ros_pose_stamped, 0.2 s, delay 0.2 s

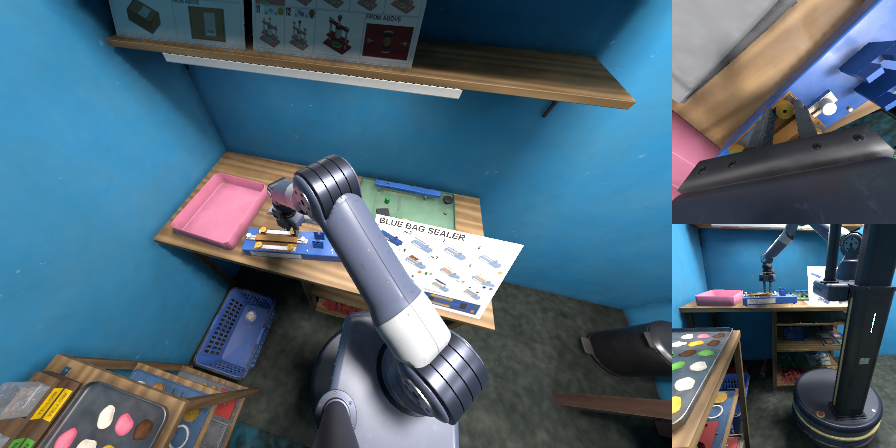R 423 449 867, 0 0 -100, -32 -95 0, 30. Base. Head 14 56. Camera 10 173 1605, 54 13 -83, 24 -97 0
pose: {position: {x: 0.4226, y: 0.4487, z: 0.8674}, orientation: {x: -0.987, y: 0.163, z: 0.000, w: 0.002}}
gripper: {position: 0.0301}
base: {forward: 0.0000, left: 0.0000, turn_left: 0.000}
head: {pan: 0.245, tilt: 0.977}

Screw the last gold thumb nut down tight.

pose: {position: {x: 0.4232, y: 0.4483, z: 0.8677}, orientation: {x: -0.953, y: -0.302, z: 0.000, w: 0.003}}
